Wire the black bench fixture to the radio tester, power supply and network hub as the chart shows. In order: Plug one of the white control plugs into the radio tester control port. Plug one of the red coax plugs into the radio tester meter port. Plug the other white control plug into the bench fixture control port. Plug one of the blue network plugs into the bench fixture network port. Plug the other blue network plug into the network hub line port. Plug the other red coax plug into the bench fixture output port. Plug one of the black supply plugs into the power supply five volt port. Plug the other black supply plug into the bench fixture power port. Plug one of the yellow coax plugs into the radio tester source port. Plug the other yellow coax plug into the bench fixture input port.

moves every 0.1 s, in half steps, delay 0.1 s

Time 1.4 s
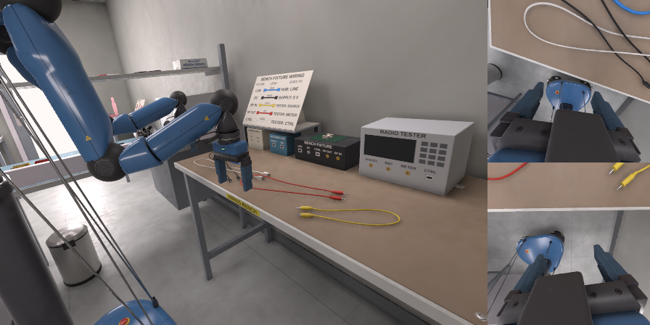C519 R483576409500600500572500430094e410542390 L425576524500600500572500431094e357532484

hold
L488496503502500499500
L470490507505500496500
L450484515510500489500
L429482523518500483500
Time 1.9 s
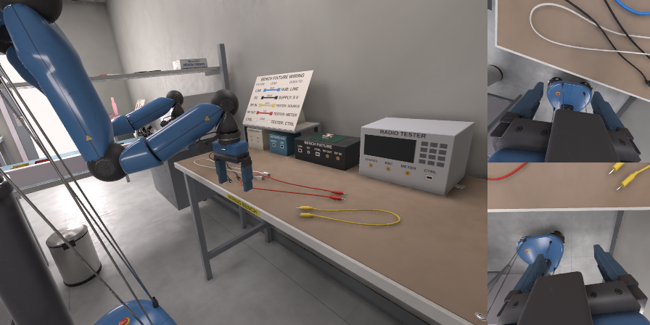C519 R484576409500600500572500430094e410542390 L420574525503600503572500430094e354534483

L416482529524500475500
L413482530528500471500
L413480528527500474500
L417480526522500481500
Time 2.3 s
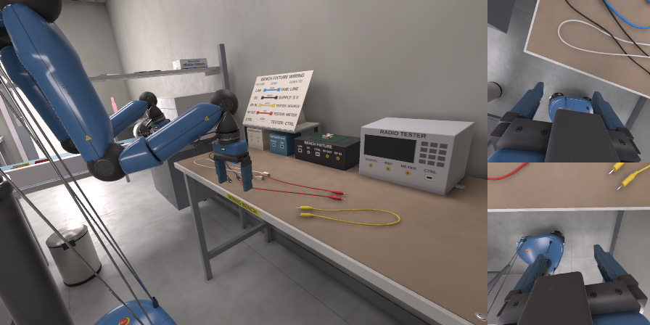C519 R483576409500600500572500430094e410542390 L402570531522595521572499430094e334541473

L434484520513500490500
L453488513
L475492507502500499500
hold
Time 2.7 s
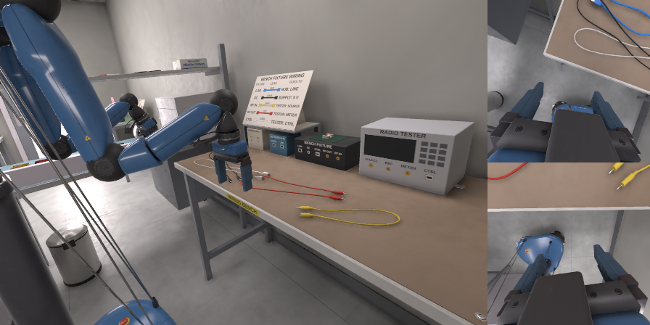C519 R483576409500600500572500430094e410542390 L389567535528591529572500430094e321543464

L498498501
hold
hold
L500500500
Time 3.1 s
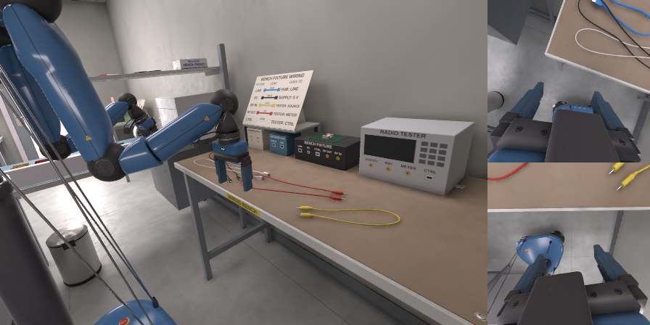C519 R483576409500600500572500430094e410542390 L388566535529591529572500430094e321543463

hold
B502499499
B506497498
B510495497
B513494496
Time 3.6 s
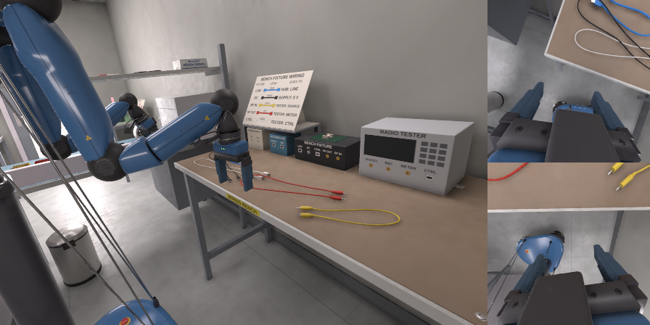C519 R484576409500600500572500430094e411542390 L389566535529591529571500430094e322543464

B517492495
B520491494
B523489493
B526488492
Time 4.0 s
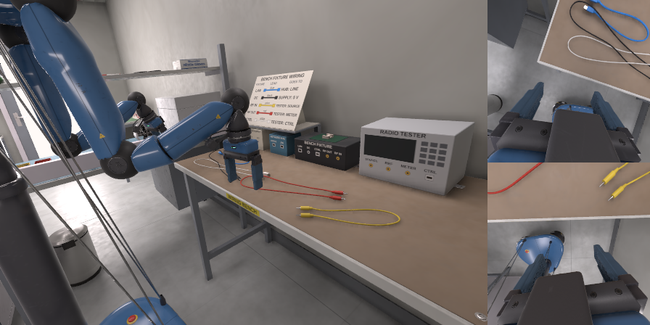C519 R492576410500600500571500429094e418542392 L399566537529591529570500429094e331543467

B529486492
B531485491
B533484490
B535483489
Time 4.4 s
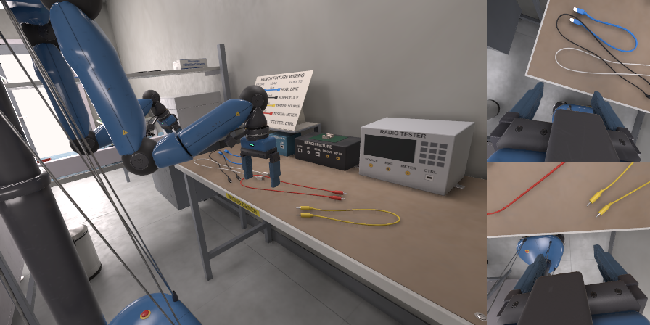C519 R505576411500600500569500427094e431542395 L415566540530591528569500427094e345543472

B537483489
B538482488
B538481488
B539481488
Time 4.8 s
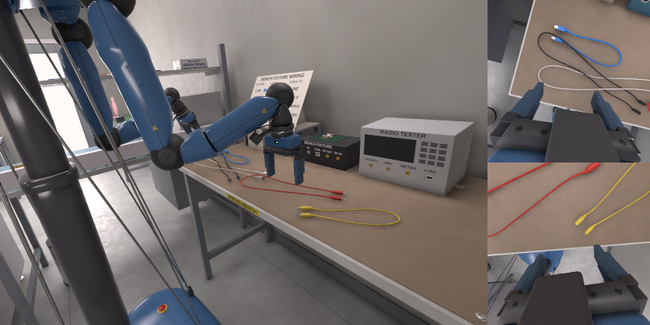C519 R522576412500600500566500425094e447542398 L437567544531591527566500425094e365543479

B539482488
B539482488
B538481489
B537482489
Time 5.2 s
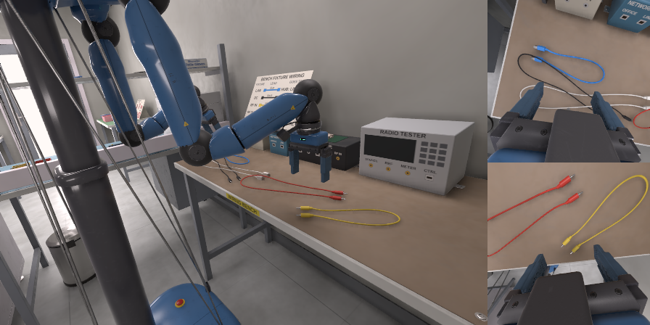C519 R540576412500600500563500423094e465542401 L461567547532591526563500422094e385543484

B536483489
B535484489
B533484490
B530486491
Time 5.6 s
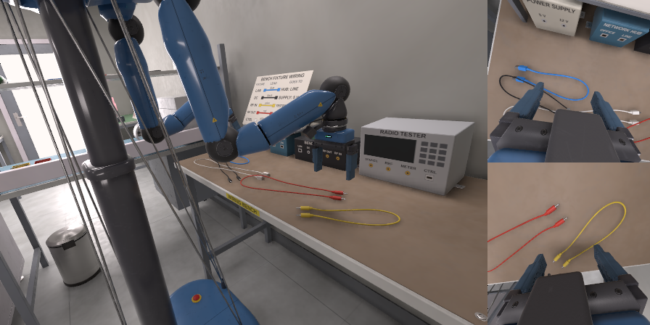C519 R558576411500600500561500420094e482542403 L482567549533591524560500420094e405543489

B528487492
B525488492
B522489493
B518491494
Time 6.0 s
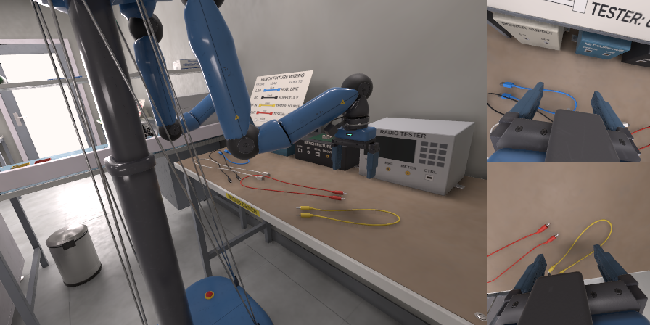C519 R571576410500600500558500419094e495542404 L499567550533591524558500419094e420543492

R497498499 B515493496
B512495497
B508496497
B504498498
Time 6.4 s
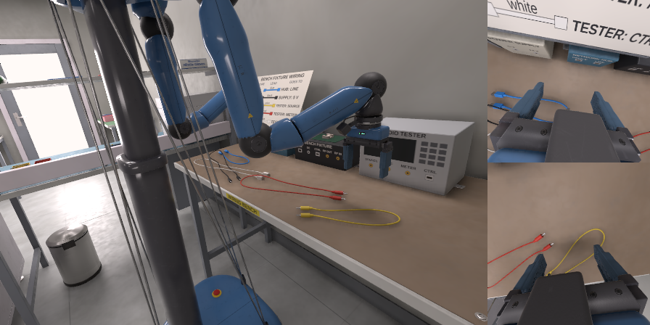C519 R578576410500600500557500418094e502542405 L509567551533591523557500418094e429543494

hold
hold
hold
hold
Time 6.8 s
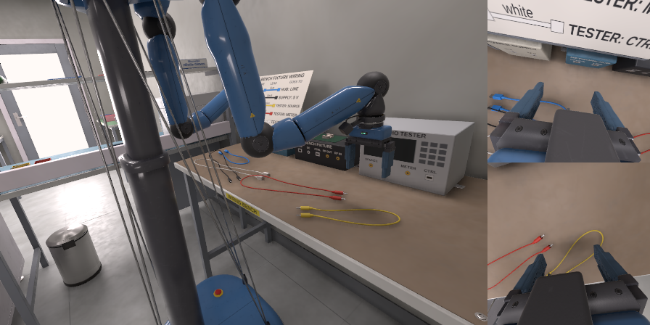C519 R579576409500600500557500418094e503542405 L510567551534591523557500418094e430543494

hold
hold
R500508500e500508500 L500508500e500508500
R500522500e500522500 L500522500e500522500
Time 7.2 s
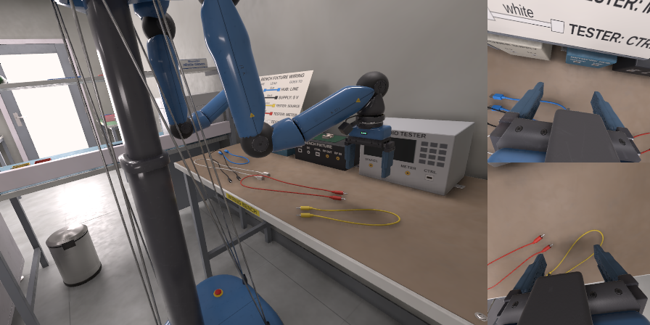C519 R579576409500600500557500418094e503542405 L510567551534591523557500418094e430543494

R498530501e500532500 L497530499e500532500
R500526500e500530500 L500526500e500530500
R500514500e500516500 L500514500e501516502
hold
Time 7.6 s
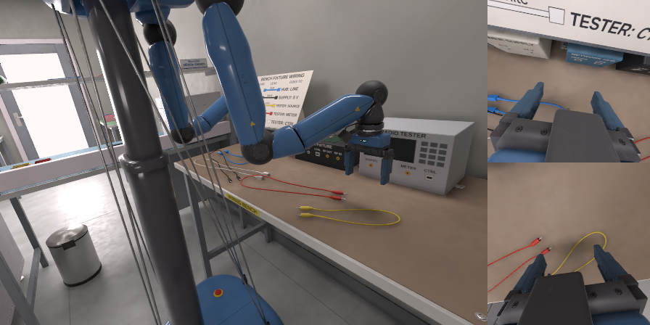C519 R579582409500600500557500418094e503548405 L510572551534591523557500418094e430549494

hold
hold
L500500500
R498498501500500500497
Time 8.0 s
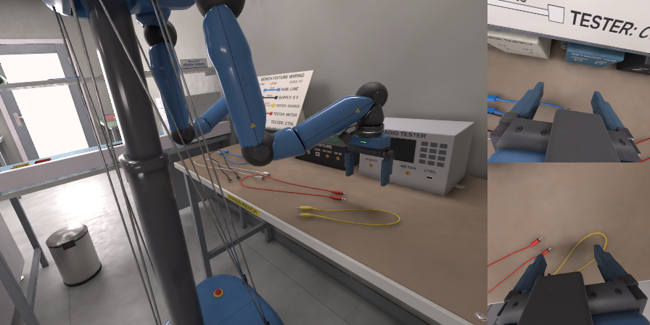C519 R579582409500600500557500418094e503548405 L510573551534591523557500418094e430549494

R491496513500502496500
R478494528500506491490
R460492547500514491500
R446492563500524491482
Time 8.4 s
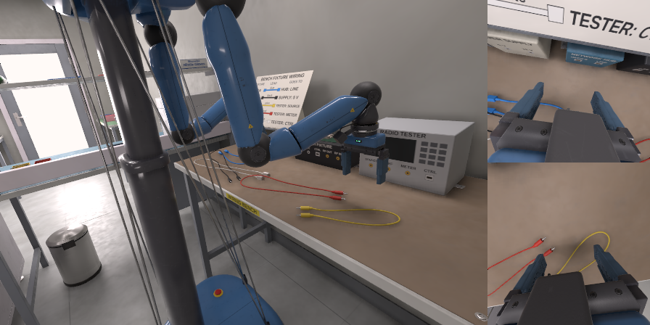C519 R576581412503600500555498417093e499549405 L510573551534591523557500418094e430549494

R438494571501532493500
R438496571502536495491
R441498568501538497500
R445500561501540497491
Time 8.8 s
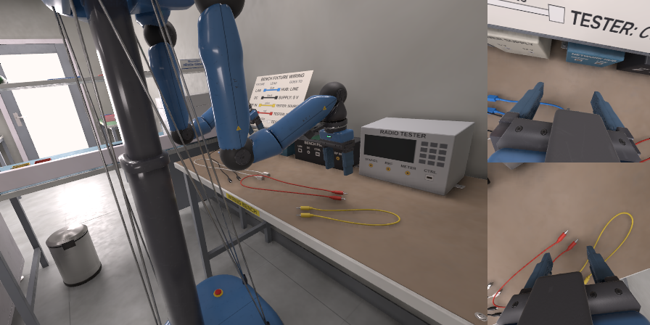C519 R563580427509600499535495406066e487549403 L510573551534591523557500418094e430549494

R450500559500540496500
R451500556502540495492
R451502556504540494500
R451504556504540494491
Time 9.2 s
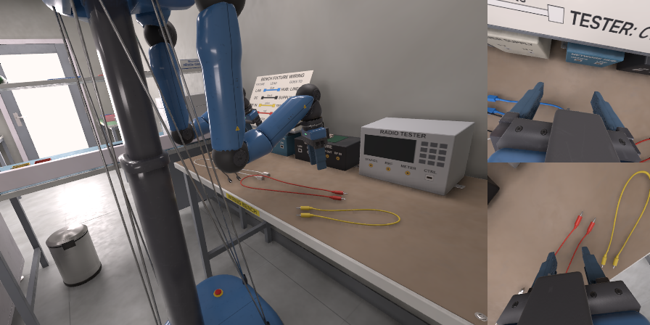C519 R552580441512599495504495400049e483549400 L510573551534591523557500418094e430549494

R451504556503540492500
R453504555503540492493
R452506558506538493500
R450508559507538492493
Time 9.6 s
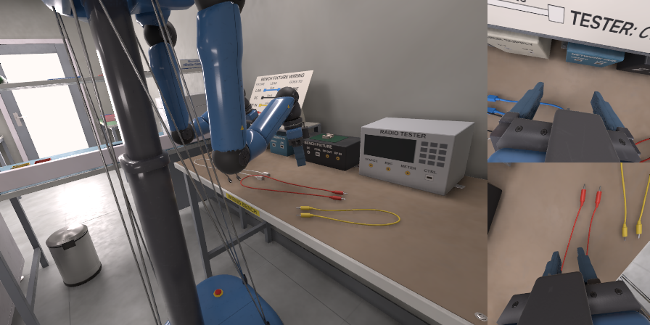C519 R541581453517598493473497404033e484549398 L510573551534591523557500418094e430549494

R448510562506538490500
R443510567509536491500
R439514573509534491500
R438520576506532495500
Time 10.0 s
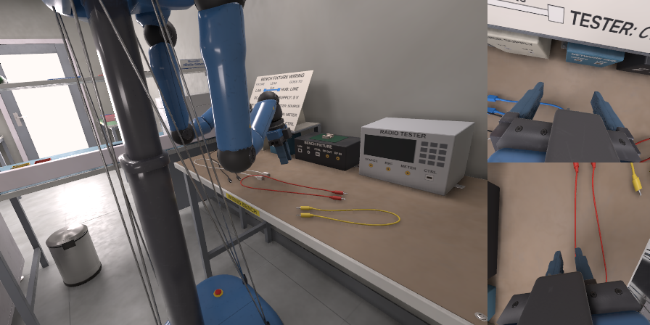C519 R529583467522597492447505415026e488549400 L510573551534591523557500418094e430549494

R438526571502522499500
R442530565498512501497
R455526550495506503500
R471520532495502503500
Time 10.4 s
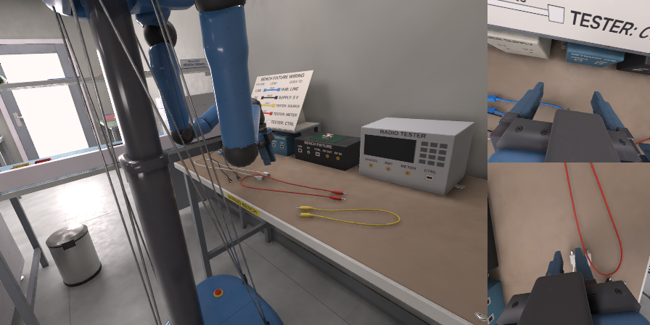C519 R515588482524597490434508426026e490549411 L510573551534591523557500418094e430549494

R485512516496500502500
R494504505
hold
R500500500
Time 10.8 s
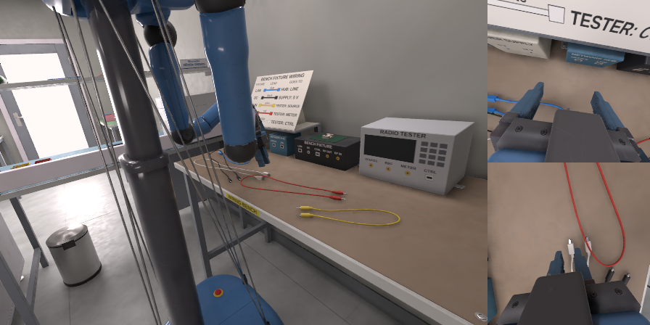C519 R511591486523596486433505426023e491549416 L510573551534591523557500418094e430549494

hold
hold
R500516500496502502500
R499532498492502502500
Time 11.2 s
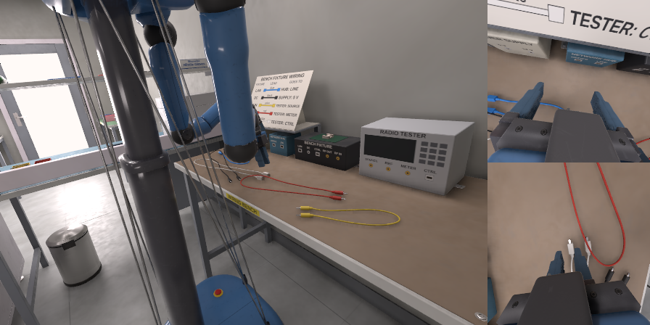C519 R511592487522596486433505426023e491549416 L510573551534591523557500418094e430549494

R499538498492502502500
R499538498494502501500
R499532498
R500522500500500500477
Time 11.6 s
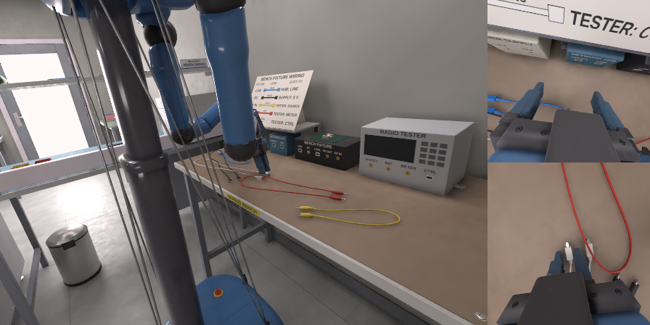C519 R511600486521596480431500427023e491548418 L510573551534591523557500418094e430549494

R500512500
hold
hold
R500502500
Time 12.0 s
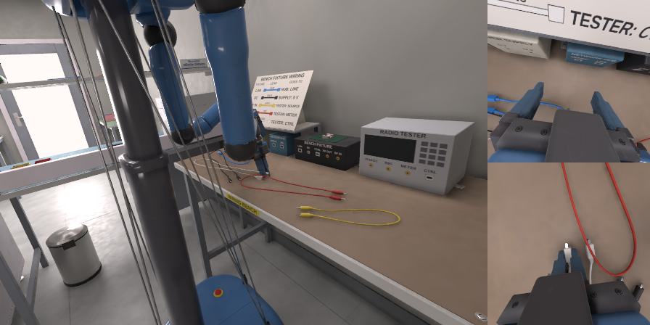C519 R511602486521596480431500427012e491548418 L510573551534591523557500418094e430549494

hold
R500498500
R504480498
R510458493501496502500
R528446480503482501500
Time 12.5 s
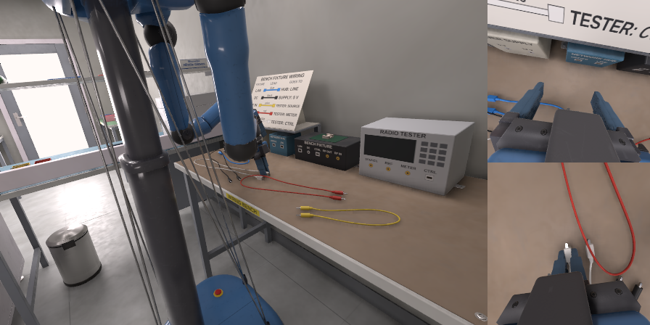C519 R511601486521596480431500427012e491548418 L510573551534591523557500418094e430549494

R549442468504470500500
R558446459503460501500
R561456456498454501500
R559464457493452499500
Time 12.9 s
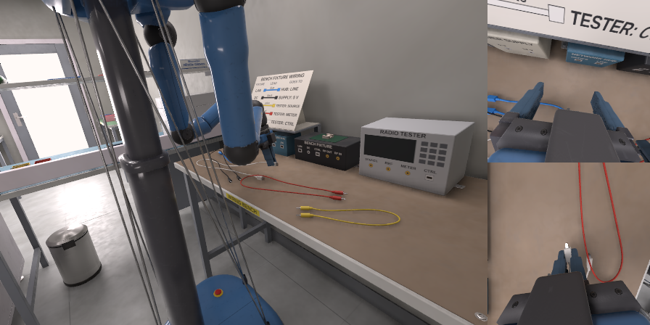C519 R520588480523597488449502414012e491549411 L510573551534591523557500418094e430549494

R556470458488452499500
R554476459487452500500
R554480459485452501500
R552484460484452503500
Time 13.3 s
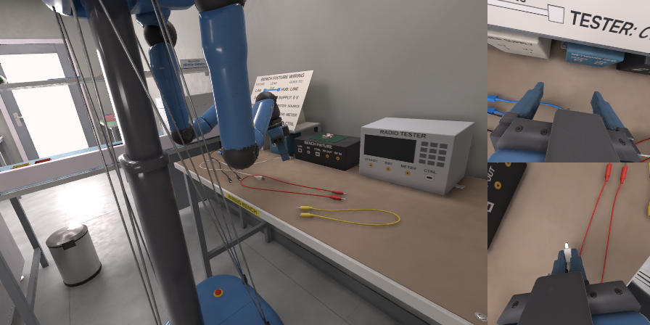C519 R533582471527596491484495401012e490549405 L510573551534591523557500418094e430549494

R551486458482452504500
R551486458482452504500
R551488458482454504500
R553490457482454504500
